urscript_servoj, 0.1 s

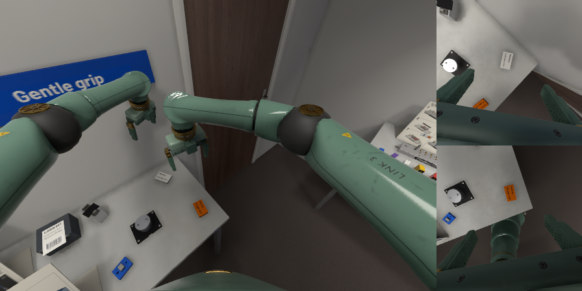R joints 85 -10 -94 59 119 -102 70, 451 99 400, 0 0 -100, 51 -86 0, 110. L joints 85 19 -95 34 109 -97 116, 626 318 399, 9 22 -97, 94 -35 1, 110. Torso joints 665. Base. Head 0 45. Camera 94 0 826, 71 0 -70, 0 -100 0
servoj([1.4825, -0.1713, -1.6448, 1.0360, 2.0734, -1.7736, 1.2279]) # right
rq_move(0) # right
servoj([1.4868, 0.3362, -1.6598, 0.5927, 1.8990, -1.6923, 2.0202]) # left
rq_move(0) # left
set_torso([0.665])
set_base([0.000, 0.000, 0.0000])
set_head([0.0013, 0.7816])

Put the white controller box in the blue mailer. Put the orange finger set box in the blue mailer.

servoj([1.4819, -0.1676, -1.6450, 1.0417, 2.0728, -1.7724, 1.2299]) # right
servoj([1.4860, 0.3386, -1.6601, 0.5969, 1.8982, -1.6912, 2.0218]) # left
